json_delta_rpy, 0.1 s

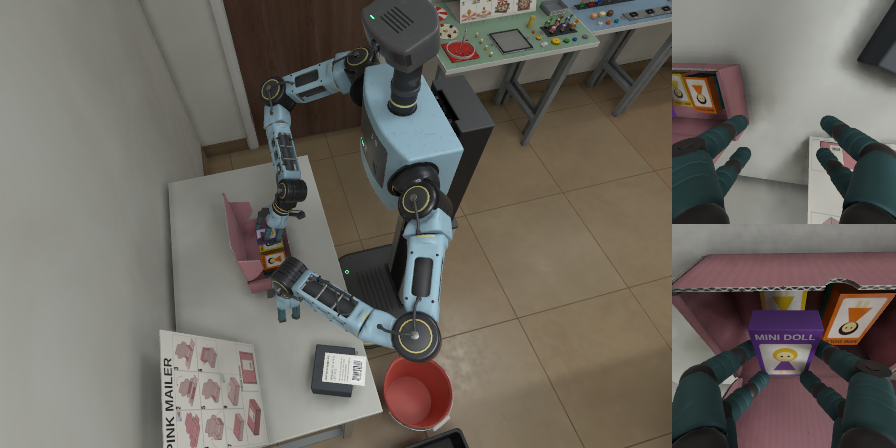R 445 -32 893, 50 0 -87, 0 100 0, 47, tips 19 -30 130, 19 33 131, -19 24 131, -19 -23 131. L 422 243 970, 15 -15 -98, 0 99 -15, 69, tips 19 43 131, 19 -43 131, -19 -43 131, -19 42 131. Base. Camera 375 667 2016, -12 -51 -85, -97 25 -1

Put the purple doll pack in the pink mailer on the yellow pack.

{"right": {"position": {"x": 0.1, "y": 0.7, "z": -10.3}, "grip": 0.29}}
